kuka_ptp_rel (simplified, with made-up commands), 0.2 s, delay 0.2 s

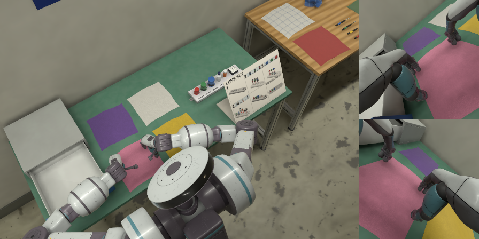R joints 62 46 -61 127 24 -81 59, 589 -96 42, 0 -1 -100, 99 17 0, 70, tips 21 13 153, 30 104 155, 6 103 155. L joints 86 51 -89 128 27 -73 76, 590 104 47, 1 0 -100, -99 15 -1, 70, tips 21 -13 153, 30 -103 155, 5 -103 155. Torso joints 474. Base. Camera -260 201 1742, 46 -27 -85, -57 -82 -5

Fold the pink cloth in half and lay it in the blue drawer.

R: PTP_REL {A1 -0.35, A2 -0.28, A3 -0.17, A4 -0.82, A5 -0.51, A6 0.69, A7 -0.15}
R: GRIP(70.5)
L: PTP_REL {A1 -0.60, A2 -0.08, A3 -0.13, A4 -0.61, A5 -0.66, A6 0.58, A7 -0.01}
L: GRIP(69.7)
